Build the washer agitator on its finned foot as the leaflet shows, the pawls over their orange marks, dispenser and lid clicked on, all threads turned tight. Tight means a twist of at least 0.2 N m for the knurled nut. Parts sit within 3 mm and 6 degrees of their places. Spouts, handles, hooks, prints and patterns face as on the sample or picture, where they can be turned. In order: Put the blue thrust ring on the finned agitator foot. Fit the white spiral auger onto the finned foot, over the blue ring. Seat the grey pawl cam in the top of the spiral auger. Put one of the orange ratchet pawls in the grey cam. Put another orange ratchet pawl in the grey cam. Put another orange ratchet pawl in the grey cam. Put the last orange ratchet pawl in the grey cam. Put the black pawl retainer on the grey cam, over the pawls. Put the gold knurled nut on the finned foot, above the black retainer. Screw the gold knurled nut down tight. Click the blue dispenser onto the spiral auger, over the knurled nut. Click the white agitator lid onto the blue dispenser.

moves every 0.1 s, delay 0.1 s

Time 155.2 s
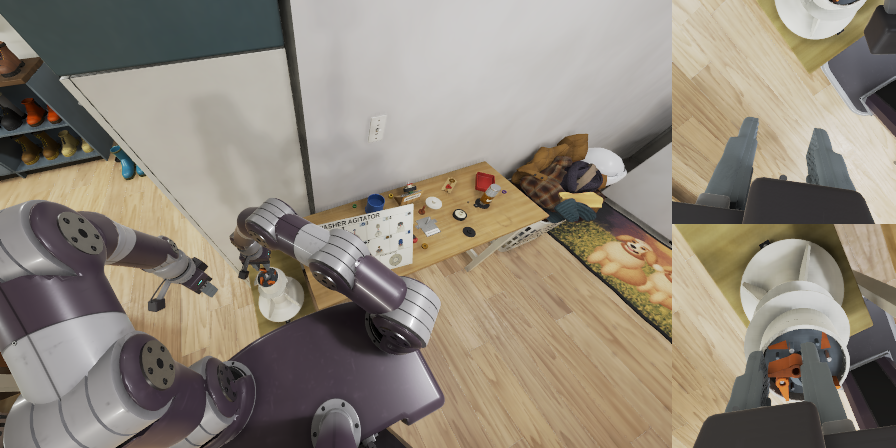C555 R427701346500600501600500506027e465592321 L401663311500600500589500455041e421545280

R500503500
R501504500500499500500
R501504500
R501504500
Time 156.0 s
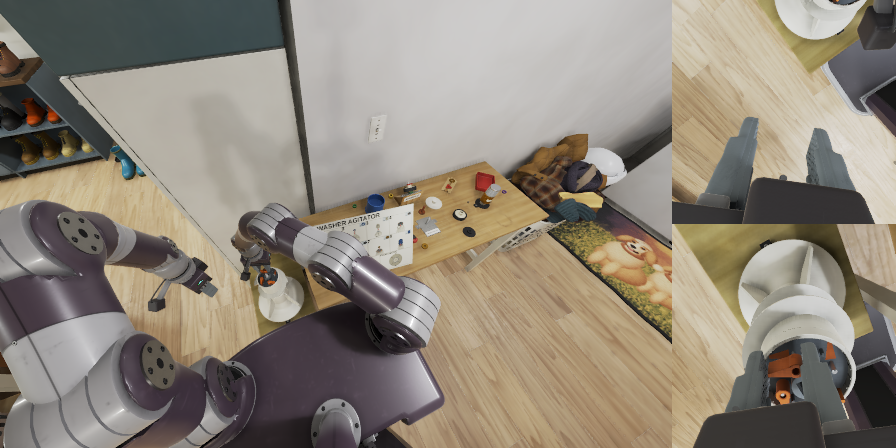C555 R426706346501600501600499508027e465596321 L401663310500600500589500455041e421545280

R502504500
R502503499
hold
hold
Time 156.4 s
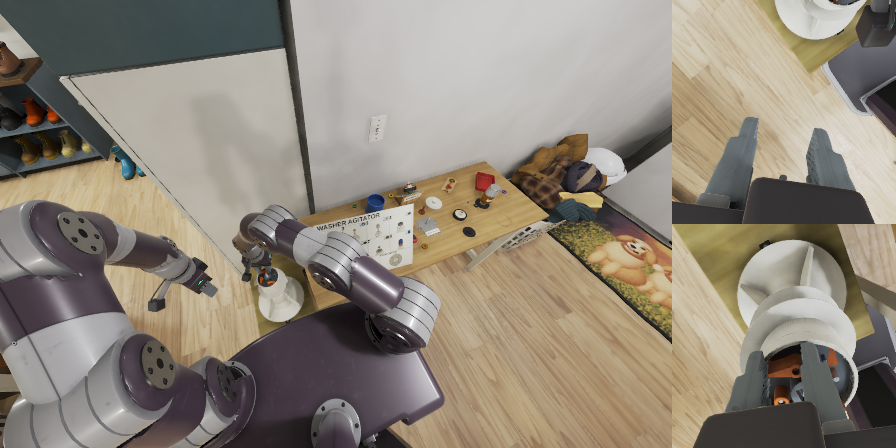C555 R426707346501600501600499508027e464598322 L401663310500600500589500455041e421545280

hold
R501499499499500500510
R501499499499500500507
R502499499500500500500
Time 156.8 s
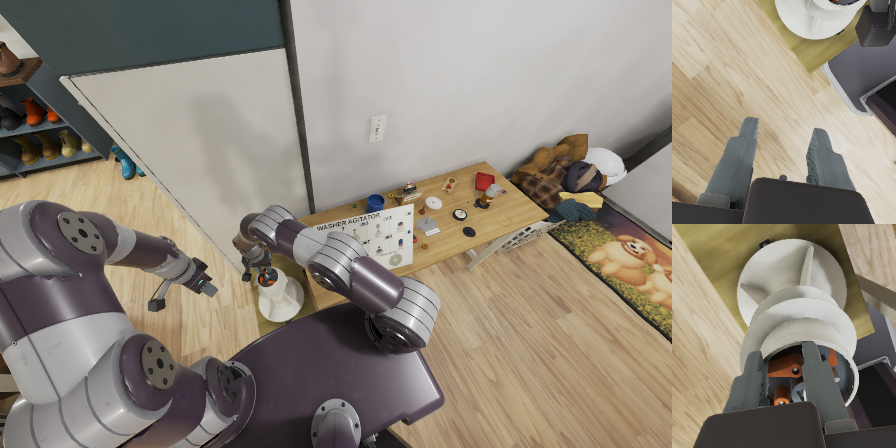C555 R427708346501600500600499509034e465598322 L401663310500600500589500455041e421545280

hold
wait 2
R501498500
R501496500
R501492500
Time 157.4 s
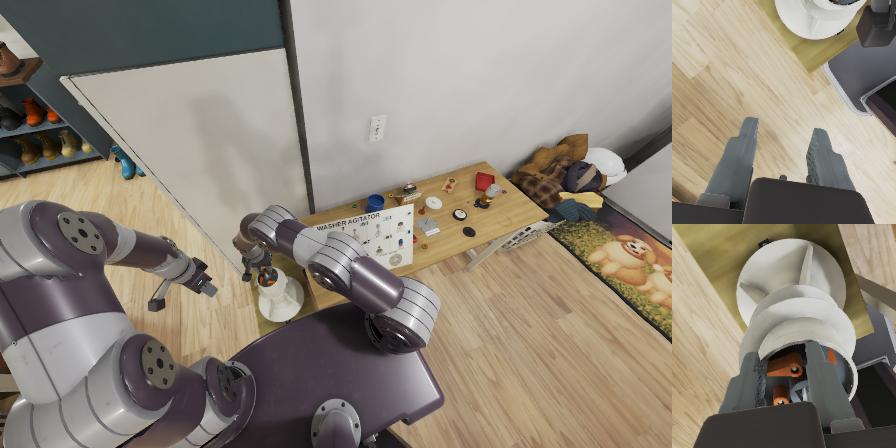C555 R427707346501600500600499509034e465597322 L401663310500600500589500455041e421545280

R501487499
R504481498
R509475497
R518476495500499500500
